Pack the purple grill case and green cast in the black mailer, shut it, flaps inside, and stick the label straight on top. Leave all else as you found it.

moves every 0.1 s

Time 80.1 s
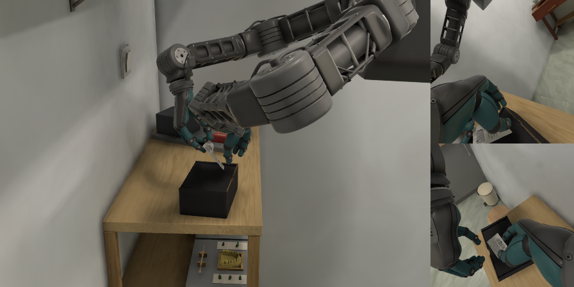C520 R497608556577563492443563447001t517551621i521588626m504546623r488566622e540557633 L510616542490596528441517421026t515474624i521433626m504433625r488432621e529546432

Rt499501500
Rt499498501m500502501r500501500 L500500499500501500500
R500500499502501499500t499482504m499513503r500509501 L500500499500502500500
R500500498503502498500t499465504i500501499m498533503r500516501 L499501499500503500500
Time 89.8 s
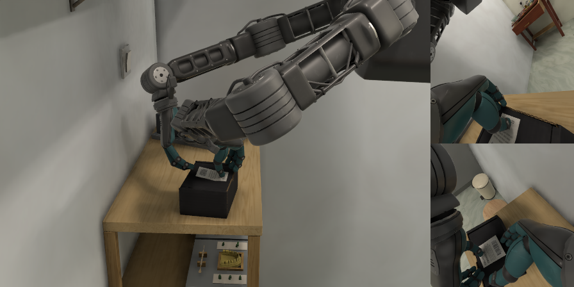C520 R488619555582558497448571452068t515505625i521588626m504588625r487589622e536554615 L506629549497596529422516439025t515473624i521433626m504433625r488432621e520556446

R495499502
R496499501
R497500501
hold
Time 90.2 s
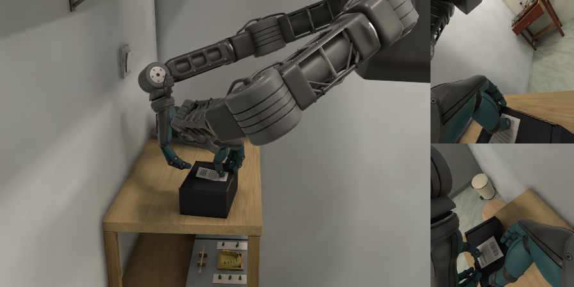C520 R486619556582558497448571452068t515505625i521588626m504588625r487589622e535553613 L506629549497596529422516439025t515474624i521433626m504433625r488432621e520556446

hold
Lt502507502
R500499501t500493500i500507500m500507500r500507500
R497492505i500508500m500508500
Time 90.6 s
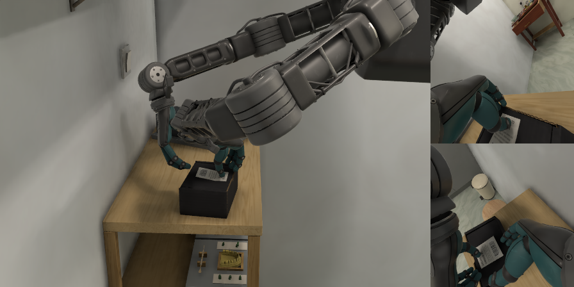C520 R486618556582558497448571452075t514501625i521592626m504592626r487593622e535553613 L506629549497596529422516439025t515473625i521433626m504433625r488432621e520556446

R494484513
R498479528e499491532 Lt502507501
R504479542e503492549
R508479550e507493554
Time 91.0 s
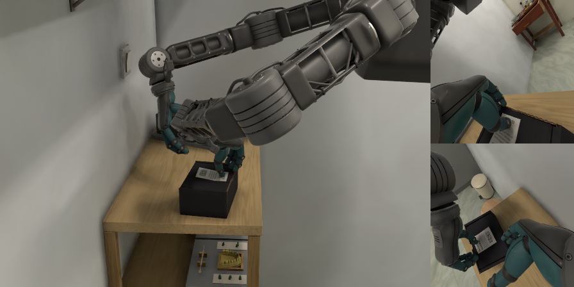C520 R486610569581558497447571452083t514498625i521596626m504596625r487596622e535550625 L506629549497596529422516439025t515474625i521433626m504433625r488432621e520556446

R508480548e510494548
R506484540e509494536 Lt501507500
R505489529
R503494514
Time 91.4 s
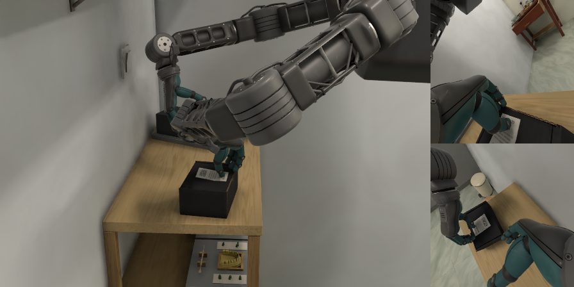C520 R488604584581558497447570452083t514498625i521596626m504596625r487596622e539548641 L506629549497596529422516439026t515474624i521433626m504433625r488432621e520556446

hold
hold
R500500500
L500499500
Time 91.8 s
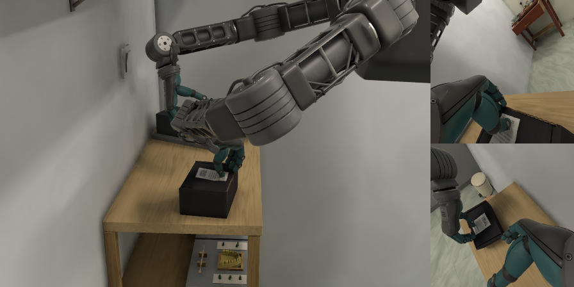C520 R488603585581558497448571452083t514498625i521596626m504596625r487596622e539547642 L506629549497596529422516439026t515474624i521433626m504433625r488432621e520556446

L501495501t501506502
L501492501501499499500
L500493500500492500500t499497500
L498497499499484501500t499494499
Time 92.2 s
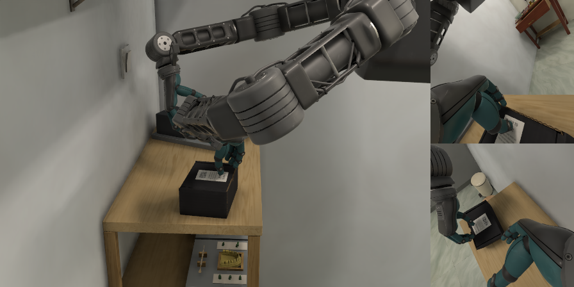C520 R488603585581558497448571452083t514498625i521596626m504596625r487596622e539547642 L506627549495596528427516433030t516478625i521433626m504433625r488432621e521555445

L497499498498478501500
L496500498497474501500
R500500500 L496500498497473501500
L496501499498473501500t500499500
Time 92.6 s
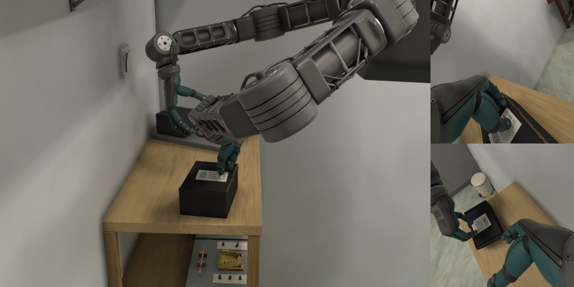C520 R488603585581558497448571452083t514498625i521596626m504596625r487596622e539547642 L504627548486597522452512413026t515475625i521433626m504433625r488432621e525552439

L496502499498476501500e504492492
L497502500499480501500
L497501500500486501500
L499503500500492500500
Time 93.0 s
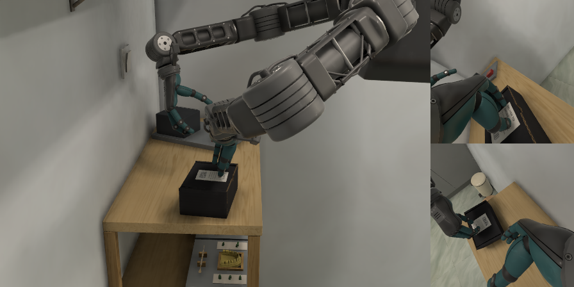C520 R488603585581558497448571452083t514498625i521596626m504596625r487596622e539547642 L503627548479597515480511403025t515474625i521433626m504433625r488432621e526551436

L499507500
L500510500499499500500
L501508500496500501500
L501505501492500502500
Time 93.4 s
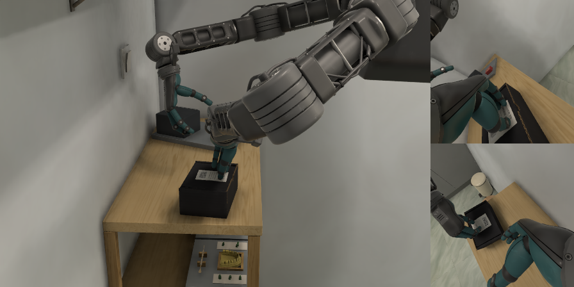C520 R488603584581558497448571452083t514498625i521596626m504596625r487596622e539547642 L503630547478597511481507402024t514473624i521433626m504433625r488432621e526552437

L500504502490500502500
L500502502491500501500
L500498500494500501500i500499500
L498493500499500500500
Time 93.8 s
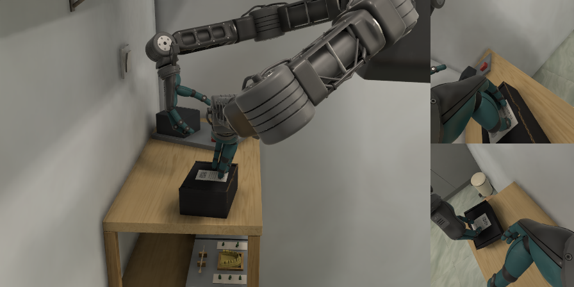C520 R488604585581558497448571452083t514498625i521596626m504596625r487596622e539547642 L503629548476597501481496402025t515474625i521433626m504433625r488432621e524553440

L490492509511501498500
L482496518520500496500
L484504514516499497500
L494509506
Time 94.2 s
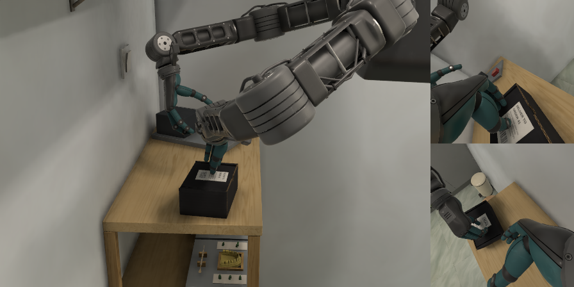C520 R488603585581558497448571452083t514498625i521596626m504596625r487596622e539547642 L497628554480596520482516403026t515474625i521433625m504433625r488432621e524554440

L500508500
L501504499
L501499500
L500494499
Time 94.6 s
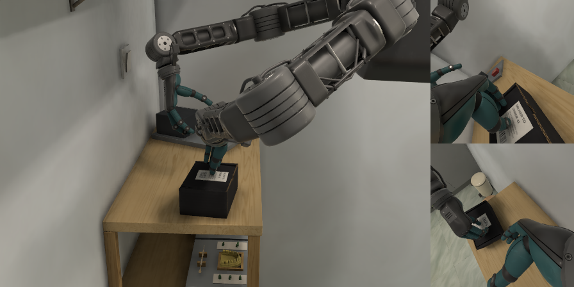C520 R488604585581558497448571452083t514498625i521596626m504596625r487596622e539547642 L497628554480596520482517403025t515473624i521433625m504433625r488432621e524554440

L497494491497500501500t501501500
L495499484493500502500
L496506487e499494498
L499510496497501500500
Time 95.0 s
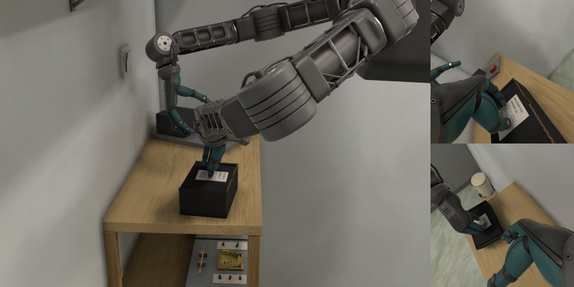C520 R488603584581558497448571452083t514498625i521596626m504596625r487596622e539547642 L496628549478596514482510402026t515474624i521433625m504433625r488432621e524552439

L500508500496501500500
L501505501492500501500
L501505502491500502500t499501501
L501503502491500502500
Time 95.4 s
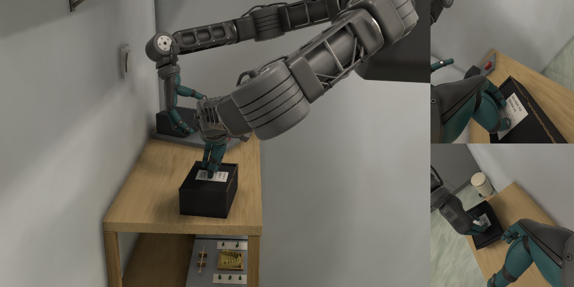C520 R488603585581558497448571452083t514498625i521596626m504596625r487596622e539547642 L496629549476597504481500402025t515474625i521434625m504433625r488432621e522552441

L500498500
L498494499
L488494502
L478497505
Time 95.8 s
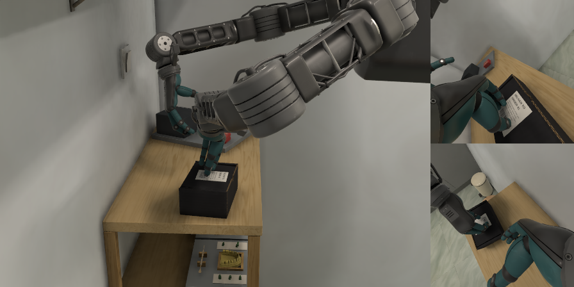C520 R488604584581558497448571452083t514498625i521596626m504596625r487596622e539547642 L492628549476597501481496402026t515474625i521433625m504433625r488432621e520552443

L482504504
L493509501
L500508499503500499500
L500505498507500498500
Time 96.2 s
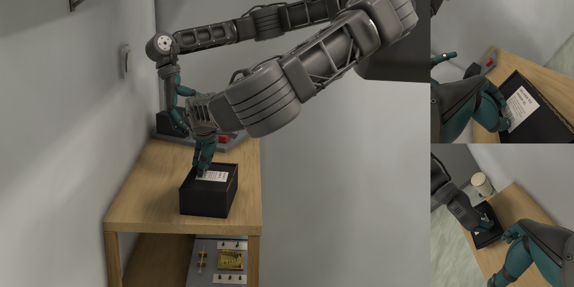C520 R488603585581558497448571452083t514498625i521596626m504596625r487596622e539547642 L489629551477597505481500402025t515474625i521434625m504433625r488432621e519552445

L500504497509500498500
L500503497508499499500
L500499498506499499500t501500500
L501495501
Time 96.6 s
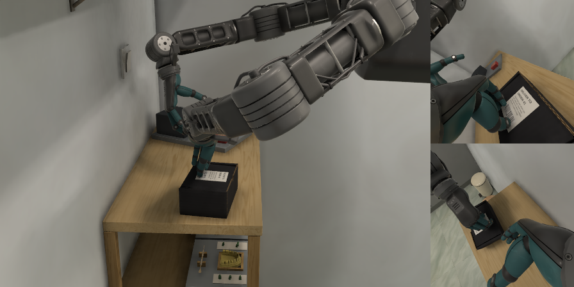C520 R488604585581558497448571452083t514498625i521596626m504596625r487596622e539547642 L489629550478597514482510402025t515473625i521433625m504433625r488432621e522552441

L504494509505500499500
L506496516507500499500
L505504513505500499500
L502509506
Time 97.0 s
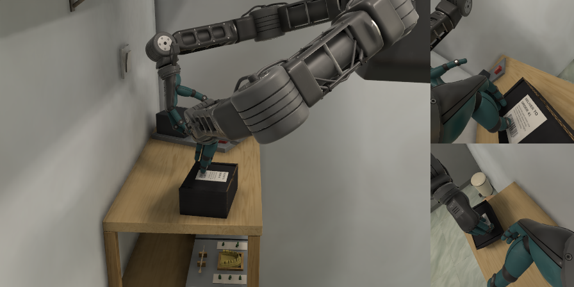C520 R488603585581558497448571452083t514498625i521596626m504596625r487596622e539547642 L491628555480596520482516403025t515473625i521433625m504433625r488432621e522554443

L500508500
L500504499t500501500
L500498500
L500491499501501500500t500509500i500495500m500494500r500494500e499493497
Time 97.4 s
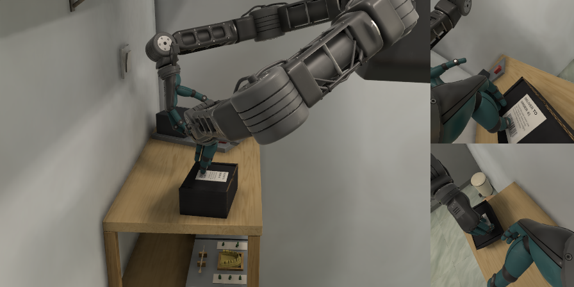C520 R488604585581558497448571452083t514498625i521596626m504596625r487596622e539547642 L491628555480596520482516403025t515473624i521433625m504433625r488432621e522554443

L499483496t500520500i500483500m500484500r500484500
L498478489500501500500t500528500i500473500m500478501r500475501
L500475477498500500500i500478500m500481500
L500473465496497499500m500486499r500487499
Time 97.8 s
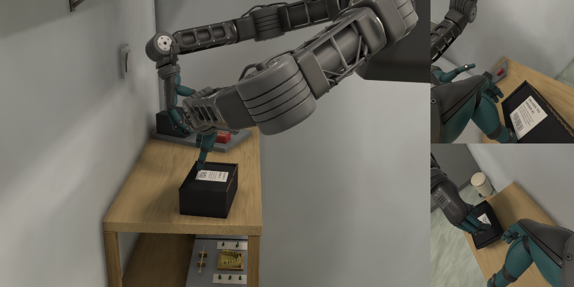C520 R488603585581558497448571452083t514498625i521596626m504596625r487596622e539547642 L491618548479596519482515403078t515501625i521406626m504410626r488407622e524549438

L501474455495495499500
L503477452495493499500
L503479452494492499500
L502481455494493498500
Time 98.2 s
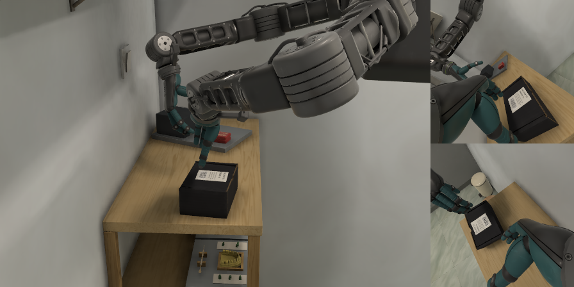C520 R488603584581558497448571452083t514498625i521596626m504596625r487596622e539547642 L492609528479597509492508401083t515503624i521404626m504404625r488404621e536538425

L501484464495494498500
L501489474497496499500
L501495486
hold
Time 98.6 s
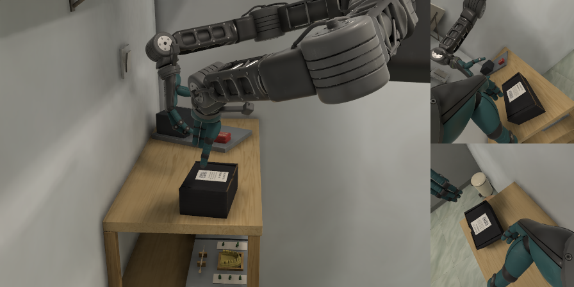C520 R488603584581558497448571452083t514498625i521596626m504596625r487596622e539547642 L492605518480598505497505400083t515503624i521404626m504404625r488404621e544532419

hold
L500500501
hold
hold
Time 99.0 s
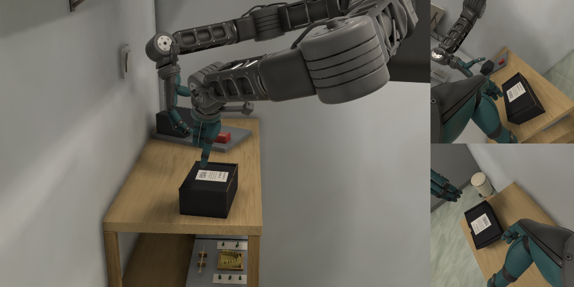C520 R488603585581558497448571452083t514498625i521596626m504596625r487596622e539547642 L492605518480598505497504400083t515503624i521404626m504404625r488404621e544532419

hold
hold
hold
hold
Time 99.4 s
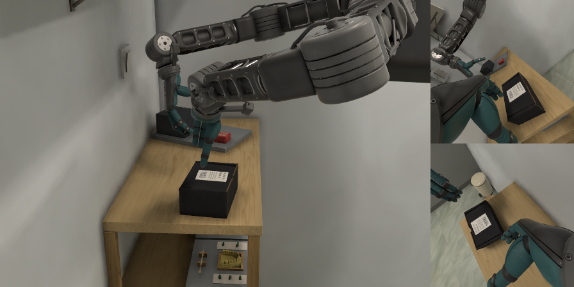C520 R488603585581558497448571452083t514498625i521596626m504596625r487596622e539547642 L492605518480598505497504400083t515503624i521404626m504404625r488404621e544532419

done
